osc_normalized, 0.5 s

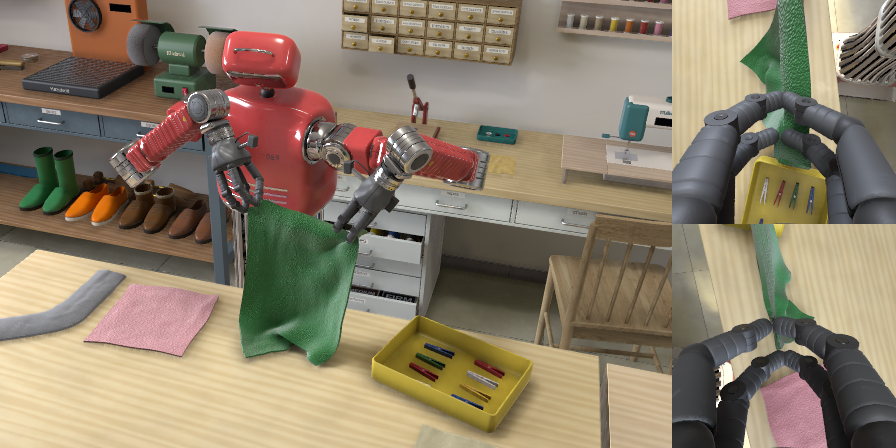R 438 217 305, 18 55 -82, 98 0 21, 0, tips 17 -18 145, 18 -1 144, -18 4 147, -18 -5 148. L 408 453 290, 18 -48 -86, -98 -11 -14, 0, tips 18 4 146, 18 -5 147, -18 -12 144, -18 5 143. Camera 1613 1100 1074, -76 -43 -49, -50 87 2

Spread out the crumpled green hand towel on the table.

[-0.082, -0.006, 0.137, 0.004, -0.006, 0.000, 1.00, 0.000, 0.000, 0.000, 0.000, 0.000, 0.000, 0.000, 0.000, 0.000, 0.000, 0.000, 0.000, -0.063, -0.004, 0.136, 0.016, 0.000, -0.008, 1.00, 0.000, 0.000, 0.000, 0.000, 0.000, 0.000, 0.000, 0.000, 0.000, 0.000, 0.000, 0.000]
